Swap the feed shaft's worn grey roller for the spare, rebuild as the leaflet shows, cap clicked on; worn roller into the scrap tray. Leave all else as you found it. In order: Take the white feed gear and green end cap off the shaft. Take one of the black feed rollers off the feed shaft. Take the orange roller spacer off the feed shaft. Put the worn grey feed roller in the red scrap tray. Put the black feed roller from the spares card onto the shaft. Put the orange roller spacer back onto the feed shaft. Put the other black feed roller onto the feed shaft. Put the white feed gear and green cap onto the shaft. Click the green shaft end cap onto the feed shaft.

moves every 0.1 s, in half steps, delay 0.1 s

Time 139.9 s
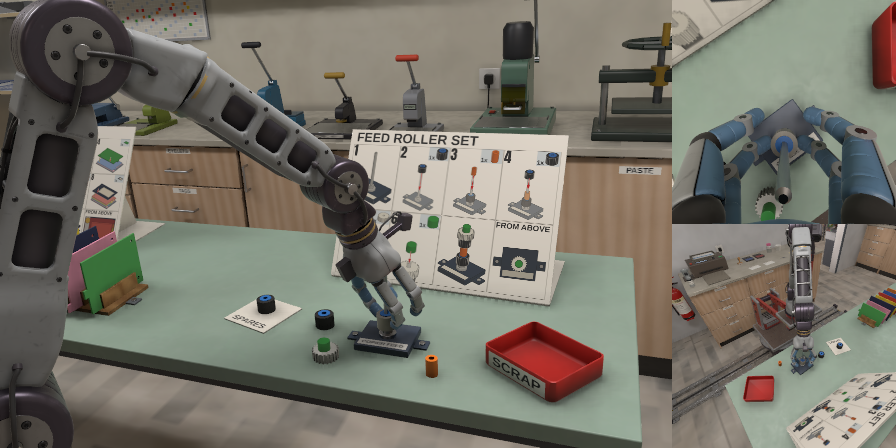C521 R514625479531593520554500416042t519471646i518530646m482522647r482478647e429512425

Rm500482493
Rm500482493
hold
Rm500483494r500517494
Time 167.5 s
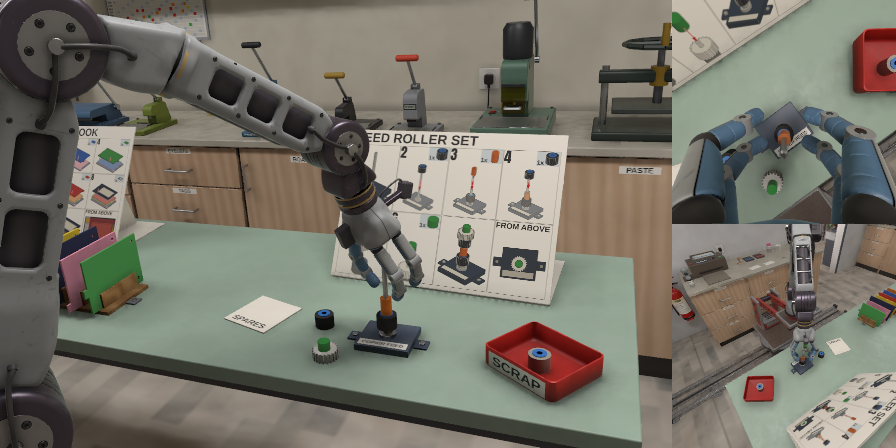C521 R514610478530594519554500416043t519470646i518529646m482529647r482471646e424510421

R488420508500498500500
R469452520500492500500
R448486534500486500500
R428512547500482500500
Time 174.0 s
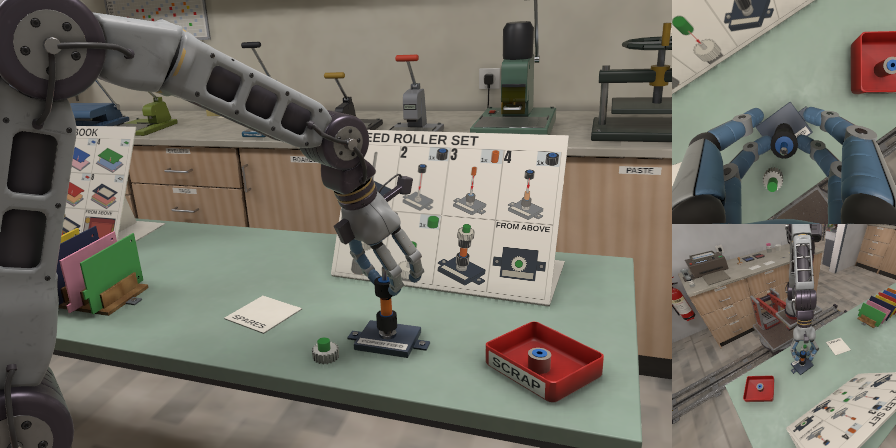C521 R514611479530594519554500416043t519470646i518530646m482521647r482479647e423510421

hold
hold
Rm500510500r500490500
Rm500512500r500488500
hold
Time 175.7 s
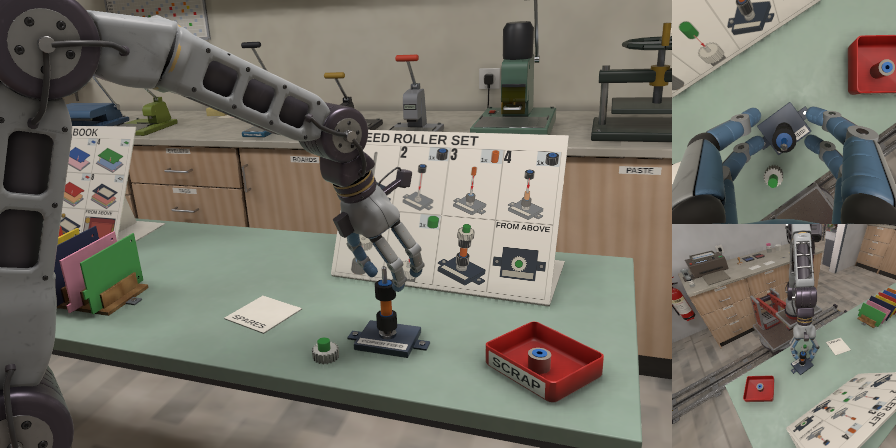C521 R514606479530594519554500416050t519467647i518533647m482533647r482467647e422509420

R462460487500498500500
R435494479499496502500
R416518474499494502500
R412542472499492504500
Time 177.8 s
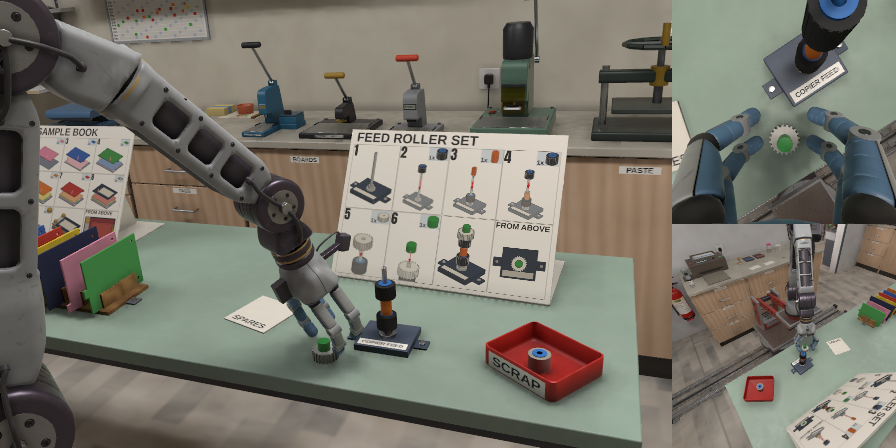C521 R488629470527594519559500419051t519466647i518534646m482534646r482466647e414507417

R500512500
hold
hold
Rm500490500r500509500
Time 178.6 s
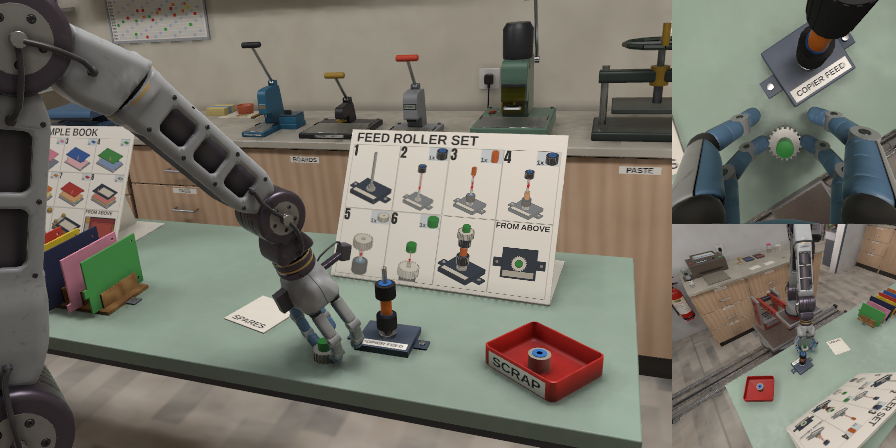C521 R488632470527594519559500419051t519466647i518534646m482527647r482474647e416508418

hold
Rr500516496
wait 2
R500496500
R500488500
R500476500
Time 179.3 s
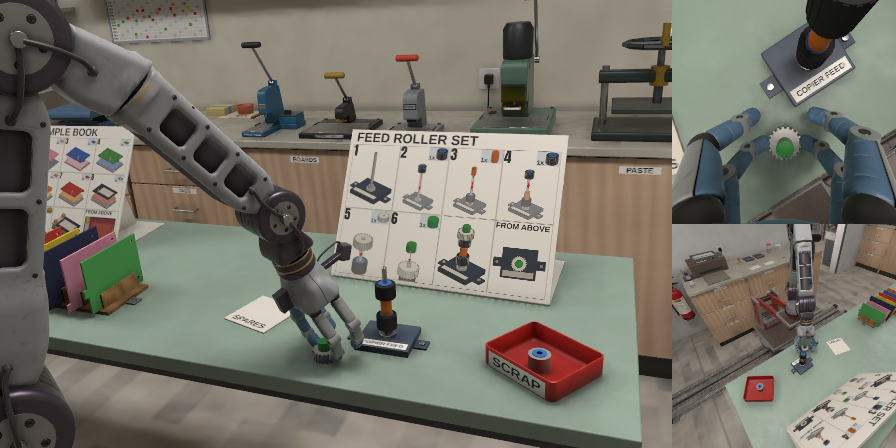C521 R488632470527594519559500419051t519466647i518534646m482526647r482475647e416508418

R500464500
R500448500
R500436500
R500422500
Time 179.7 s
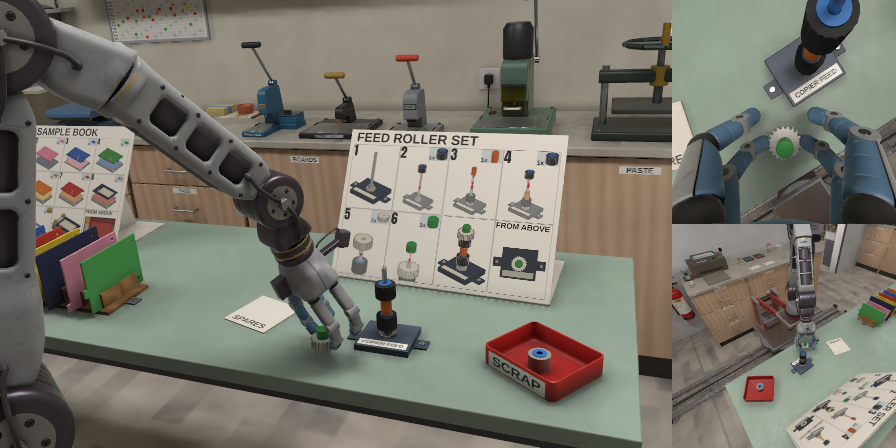C521 R488625470527594520559500419051t519466647i518534646m482526647r482475647e412506415

R500414500
R502408501
R506412502
R517424506
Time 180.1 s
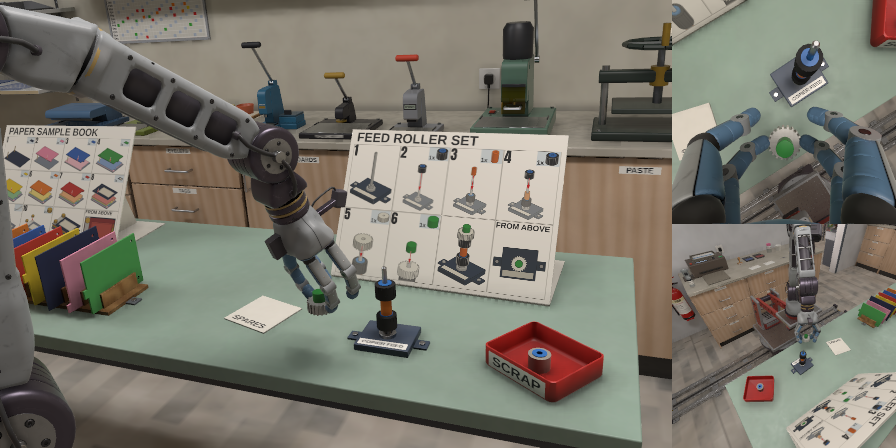C521 R488609470527594520559500419051t519466647i518534646m482526647r482475647e404505409

R529440509500502500500
R544458513500504500500
R556470517500504500500
R567486521500504500500
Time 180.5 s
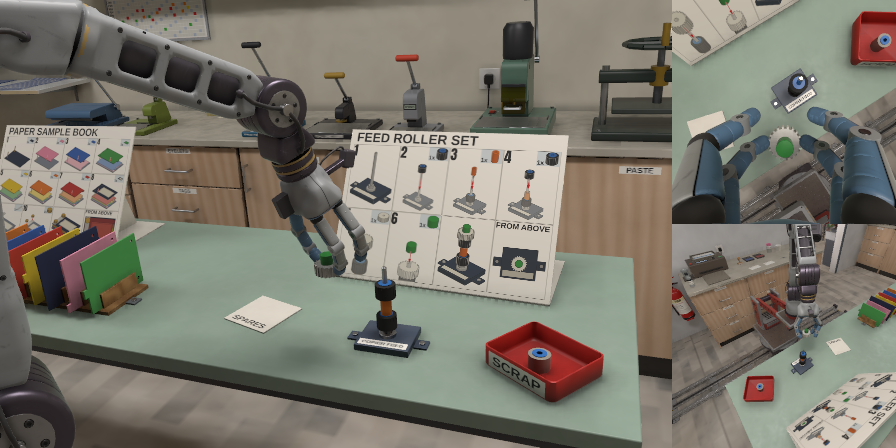C521 R494595472527594519558500418051t519466647i518534646m482526647r482475647e403505409

R570494523500504500500
R567500521500506500500
R557502520
R540510513
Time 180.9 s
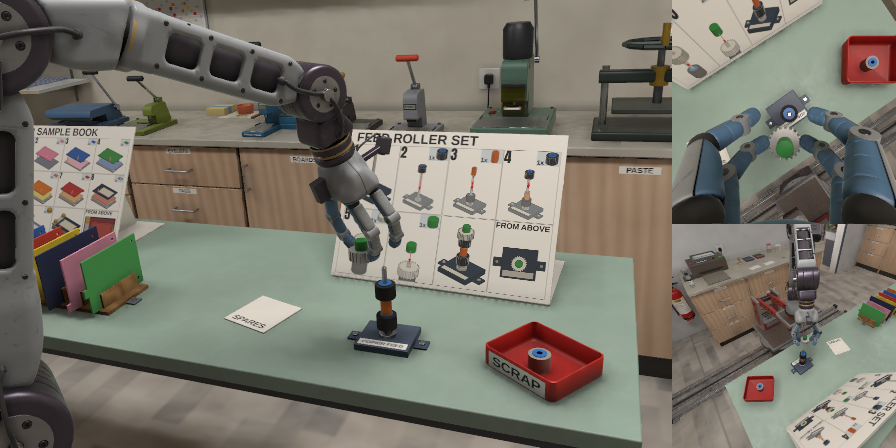C521 R507594476527594518555500416051t519466647i518534646m482526647r482475647e414507415

R527518508
R514518503501502498500
R506514502
R500508500
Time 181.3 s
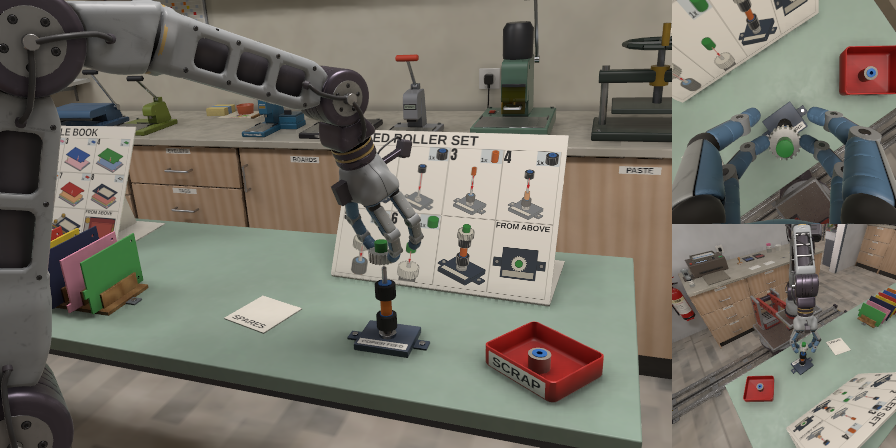C521 R514596479528594518554500416051t519466647i518534646m482526647r482475647e420508419

hold
hold
R500508500
R501516503
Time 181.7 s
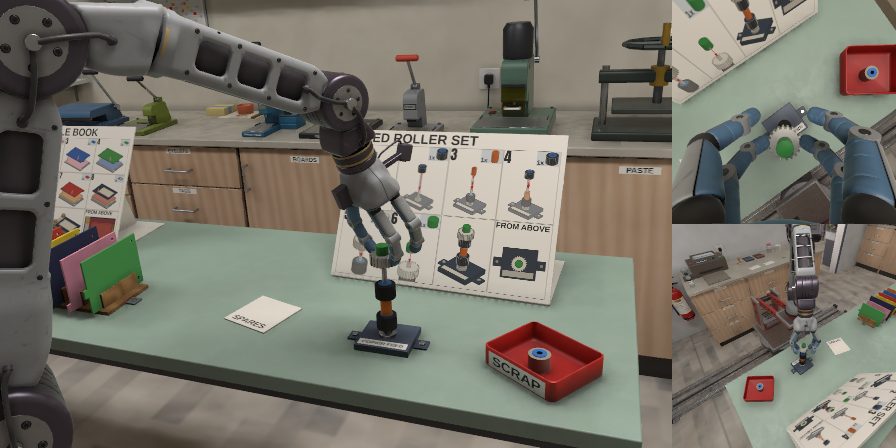C521 R514597479528594518554500416051t519466647i518534646m482526647r482475647e420509419

R501522503
R500522500
R498522499
R500522500
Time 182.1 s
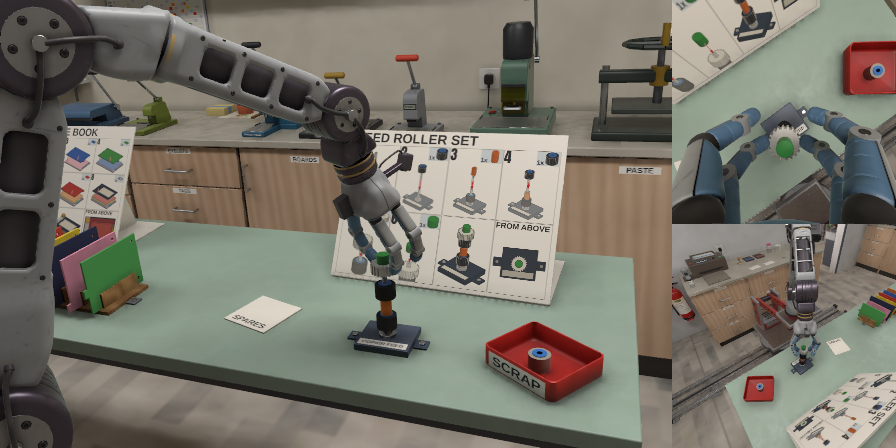C521 R514602479528594518554500416051t519466647i518534646m482526647r482475647e421509420

R500520500
R500518500
R500510500
hold
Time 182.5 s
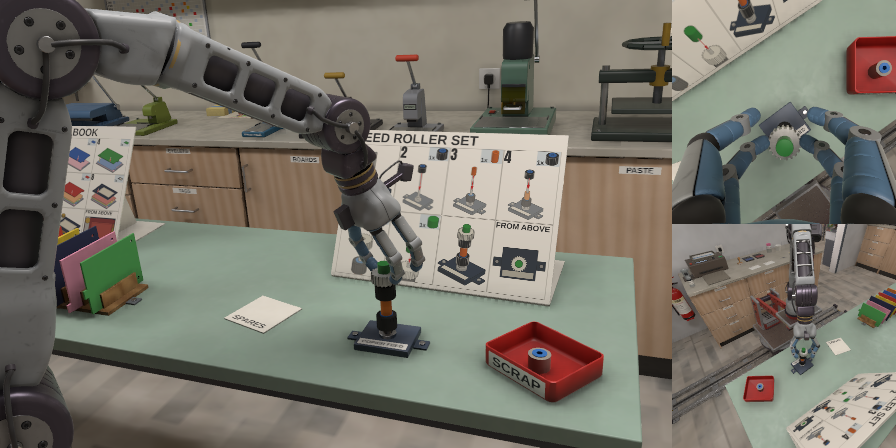C521 R514606479528594518554500416051t519466647i518534646m482526647r482475647e422509420

R500500500
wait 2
Rm500513500r500487500
Rr500486500
Rm500514500
Rm500508499r500492499
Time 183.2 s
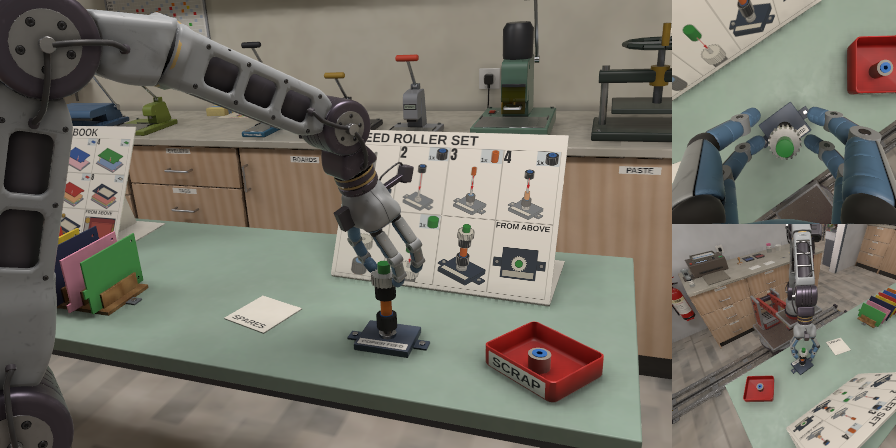C521 R514606479528594518554500416051t519466647i518534646m482535647r482466648e422509421

Rm500500499r500500499
Rm500496499r500503499
Rr500504500
Rm500497500
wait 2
R500508500497500503500t500502499i500498500m500497500r500503500
R498516499495500509500t500504499i500495500m500496500r500505499
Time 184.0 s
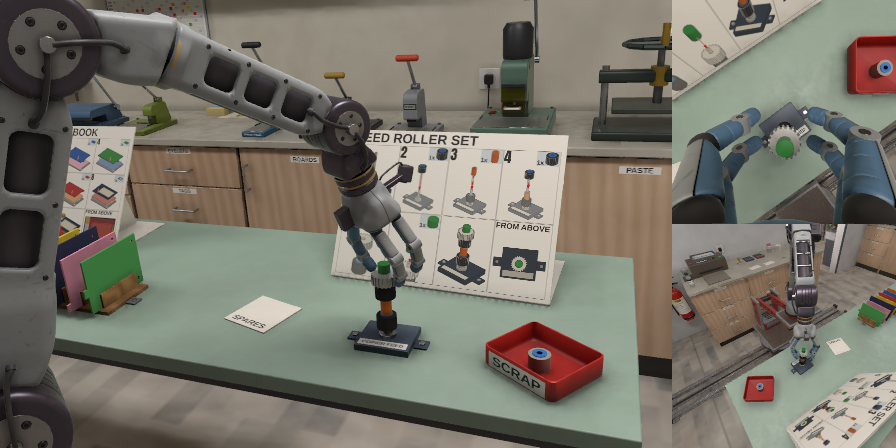C521 R514606479528594518554500416051t519466647i518534646m482535646r482465647e422509421

R496530499490500515500t500512497i500485497m500485497r500515497
R495540496488500519500t499500500i500499500m500498500r500501500
R495550496487500523500
R493548495486500525500m500505501
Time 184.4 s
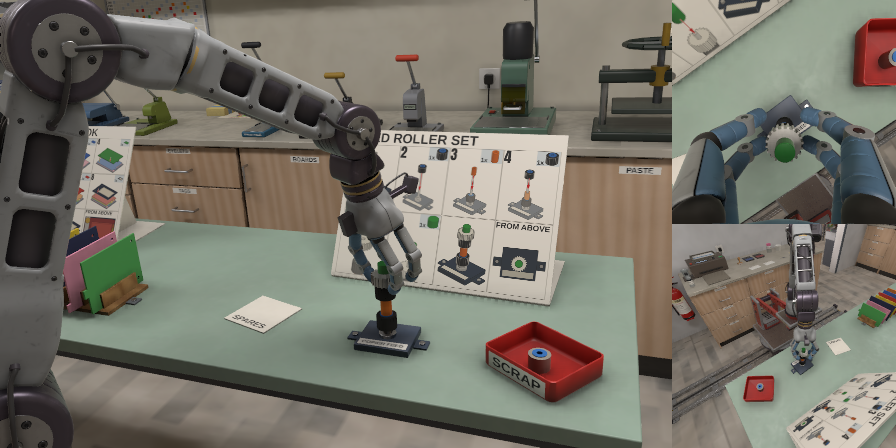C521 R513611478520597512554500416034t519474645i518525645m482527645r482474645e427511424

R495546496485500522500
R495544496486500520500
R496538499490500515500
R498534499495500509500
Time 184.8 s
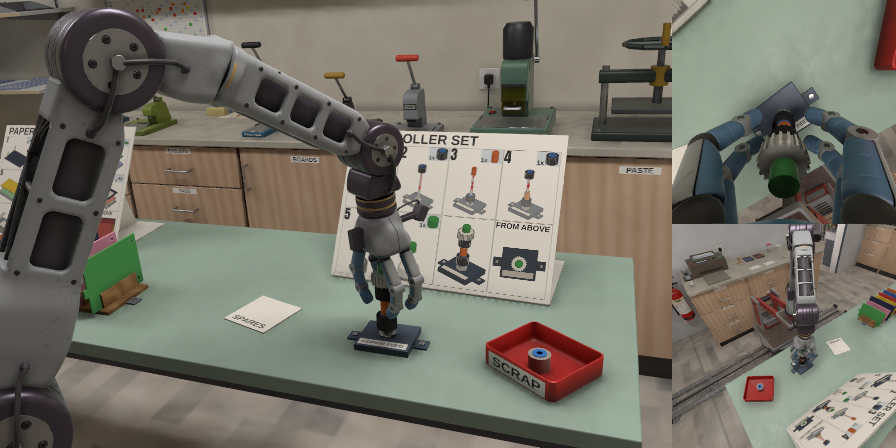C521 R511621477504600503554500416047t518468646i518531646m482531646r482469647e437516430

R498526499499500504500
R500524500
R500520500
R500518500
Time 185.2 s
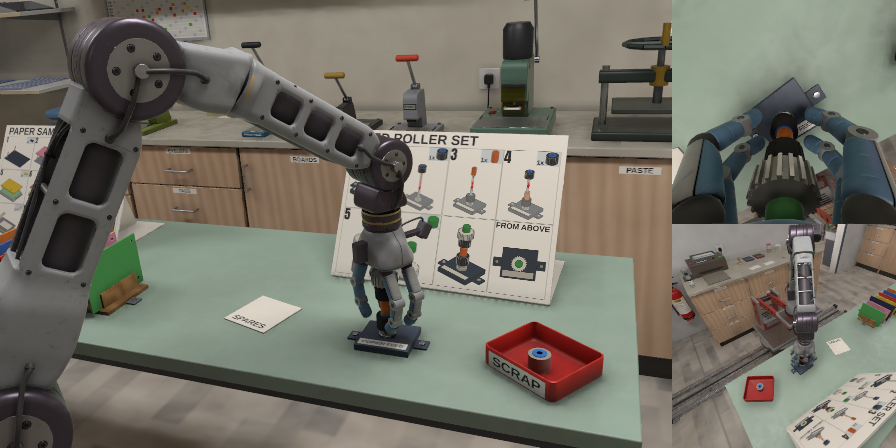C521 R511626477500600500554500416047t518468646i518531646m482531646r482469647e440519432

hold
hold
R498500499
R498482499
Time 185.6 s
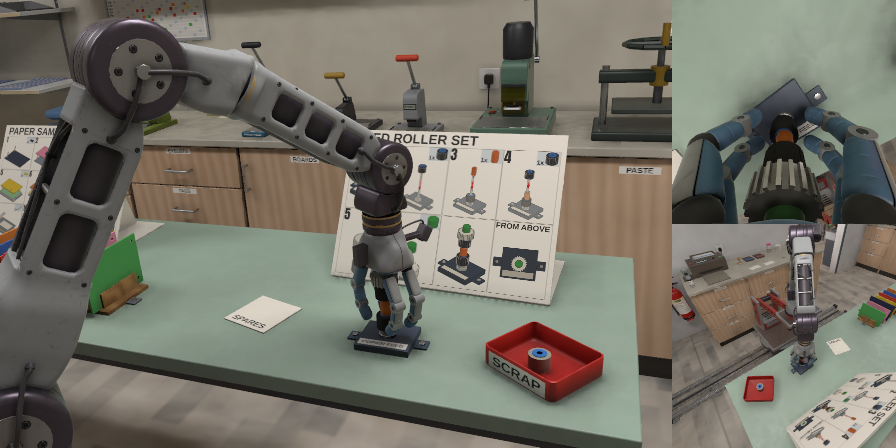C521 R511627477500600500554500416047t518468646i518531646m482531646r482469647e441519432

R498448499
R500416500
R507404503
R516412508
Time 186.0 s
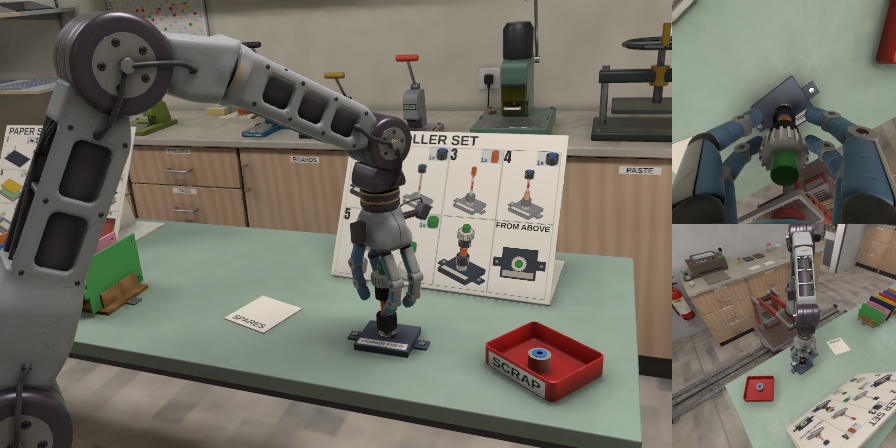C521 R511615477500600500554500416047t518468646i518531646m482531646r482469647e437517430

R519436512
R518460514
R512484509
hold
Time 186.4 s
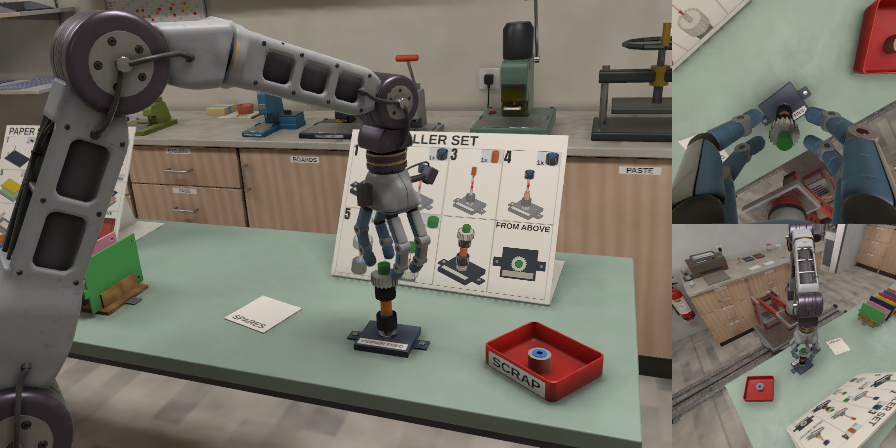C521 R514604479500600500554500416047t518468646i518531646m482531646r482469647e437516430

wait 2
Rm500490501r500511501
Rm500487499r500514499
Rm500486499r500514498
Rm500486497r500515496
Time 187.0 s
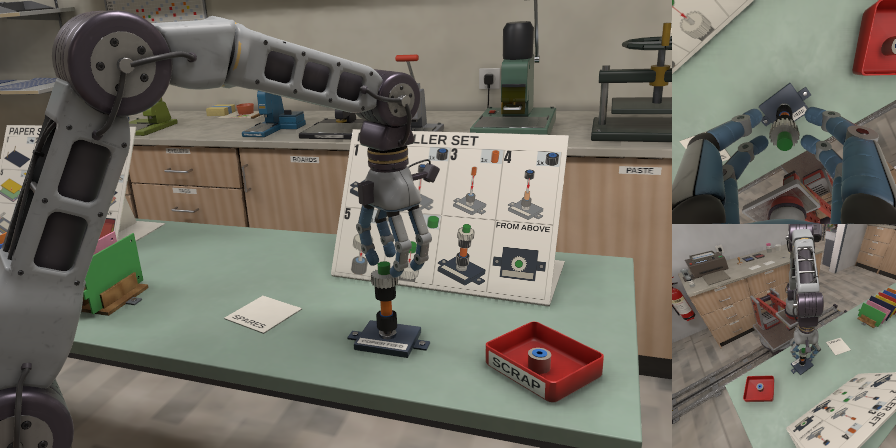C521 R514604479500600500554500416047t518468646i518531646m482525647r482475647e437516430

Rm500487497r500514497
Rm500487497r500513497
Rm500487497r500513497
Rr500514496
Rm500487496
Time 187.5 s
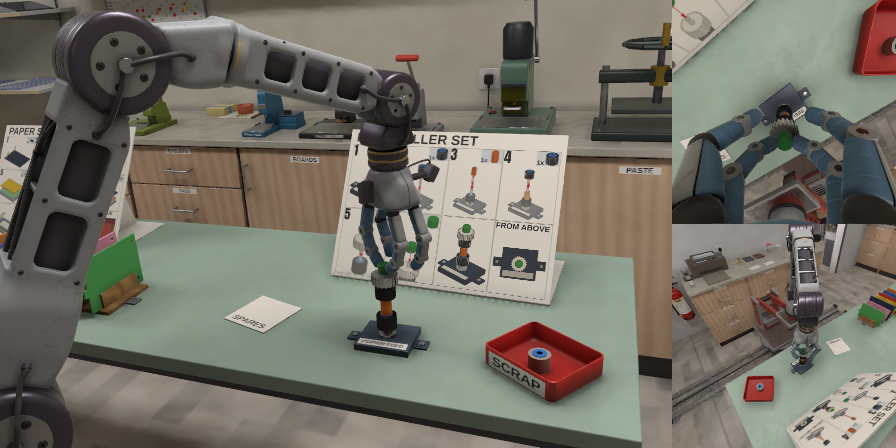C521 R514603479500600500554500416047t518468646i518531646m482516646r482485646e437516430

hold
hold
R500498500
R500496500
R500496500
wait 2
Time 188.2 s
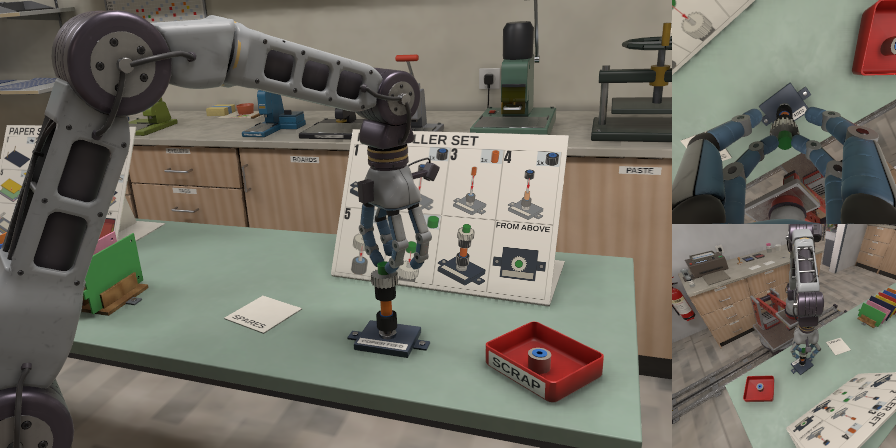C521 R514603479500600500554500416047t518468646i518531646m482516647r482486647e437516430

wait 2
Rm500512500r500489500
Rm500510499r500491499
Rm500509498r500492498
Rm500512499r500489499
R500500500m500511500r500486500
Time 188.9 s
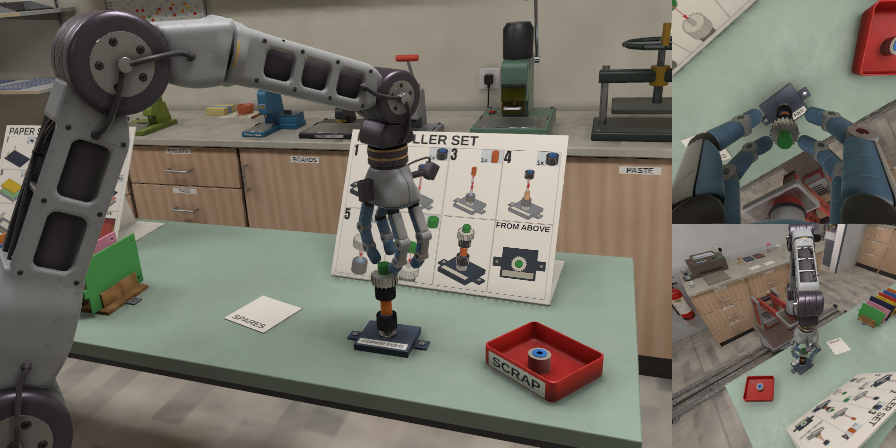C521 R514603479500600500554500416047t518468646i518531646m482525646r482478646e437516430

Rm500509501r500489501
hold
Rm500501501
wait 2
R500486500t500495500i500505500m500502500r500498500
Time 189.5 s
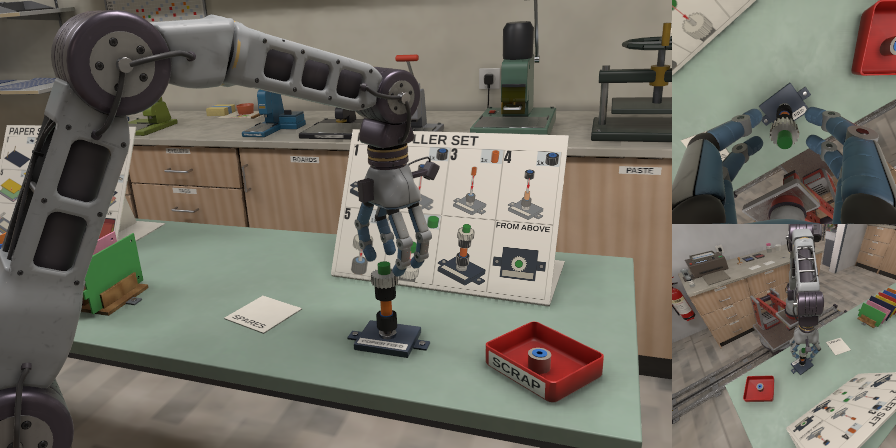C521 R514603479500600500554500416047t518468646i518531646m482534647r482466646e437516430

R500470500t500492500i500509500m500505500r500494500
R495450496t500489500i500511500m500509500r500491500
R491442495t500489500i500512500m500511500r500489500
R487446491502500494500t500489500i500512500m500512500r500488500
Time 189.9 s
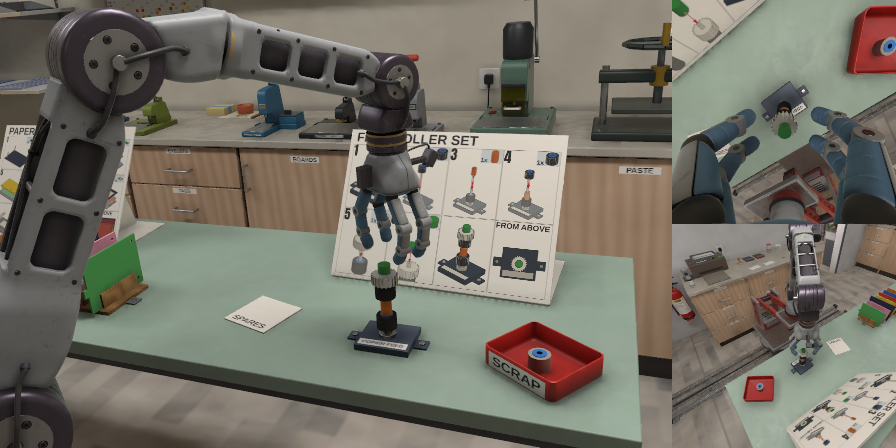C521 R514596479500600500554500416064t518459647i518540646m482540647r482460646e436516429

R483458489507500488500t500489500i500512500m500512500r500488500
R469452480513500477500t501488500i500512500m500512500r500488500
R457442473517500472500t501488500i500512500m500512500r500488500
R450434468520500471500t500488500i500512500m500512500r500488500
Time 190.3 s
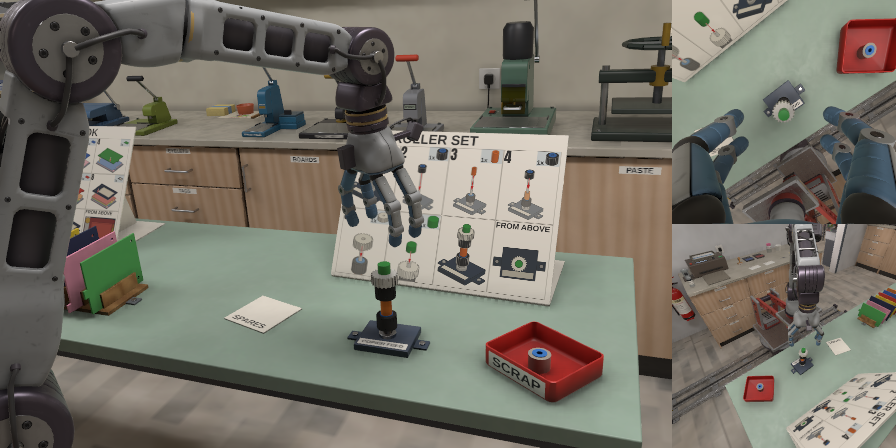C521 R510586476511599507554500416092t518445647i518554647m482554647r482446647e426511423

R453442471516500474500t500489500i500512500m500512500r500488500
R464454477512500479500t500490500i500512500m500512499r500488500
R477470487509500487500t500489500i500511500m500511500r500489500
R490486494t500493500m500507500
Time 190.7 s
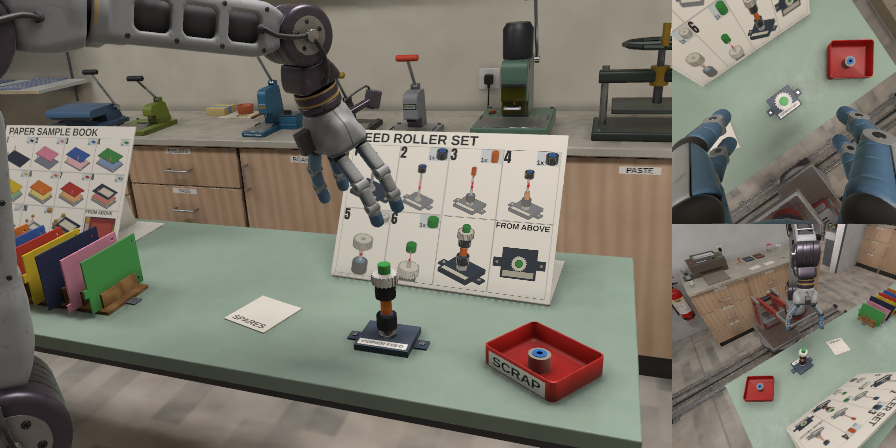C521 R502575471528595517554500416122t519431647i518569647m482569647r482431647e406505410

Rm500503500
hold
hold
hold
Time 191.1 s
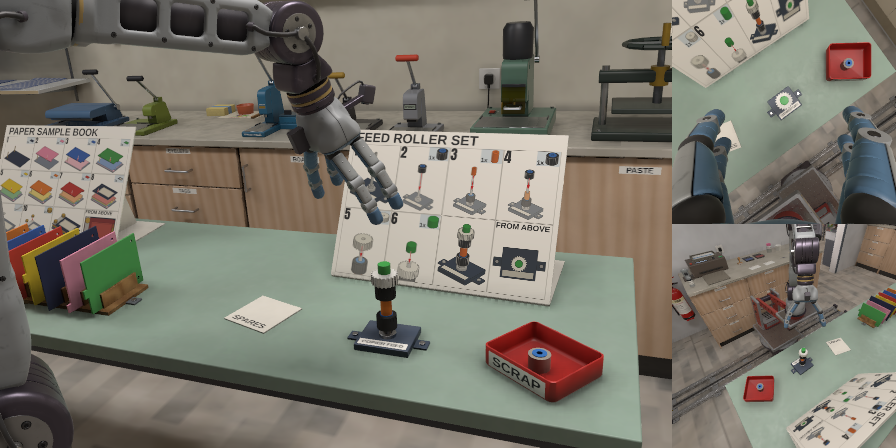C521 R501574471529594519554500416126t519426647i518574647m482574647r482426647e403505408

hold
hold
hold
hold
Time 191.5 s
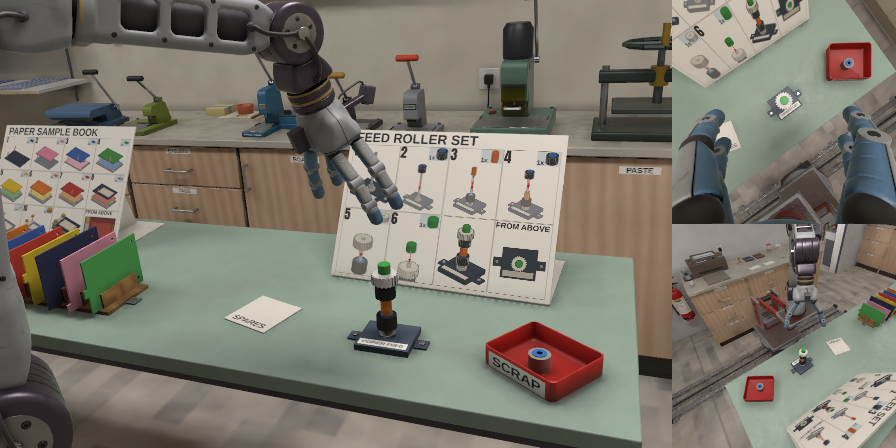C521 R501574471528594518553500416126t519426647i518574647m482574647r482426647e403505408

hold
hold
hold
hold
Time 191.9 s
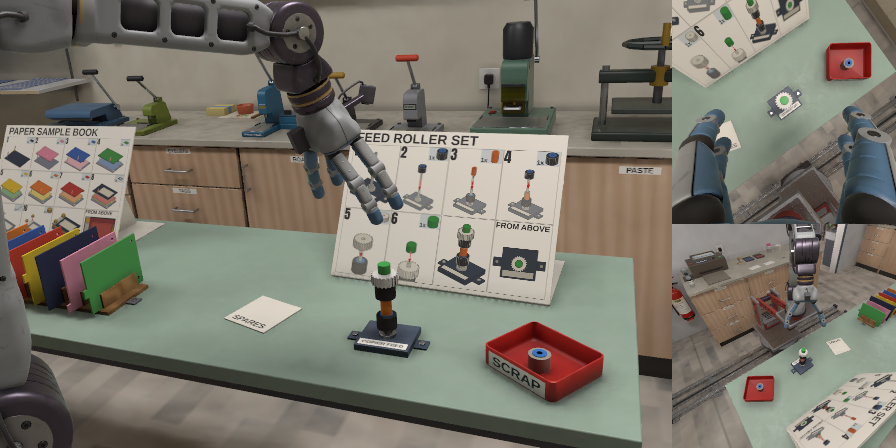C521 R501574471528594518553500416126t519426647i518574647m482574647r482426647e403505408

done
